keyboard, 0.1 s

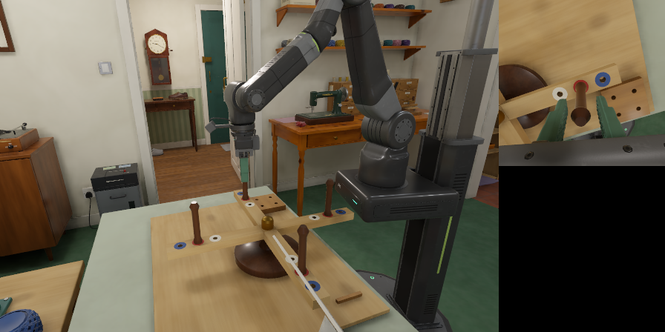R -23 298 766, 0 100 0, -8 0 100, 36. Base. Camera 470, -1 33 94, 100 3 0

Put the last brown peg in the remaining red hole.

> r3
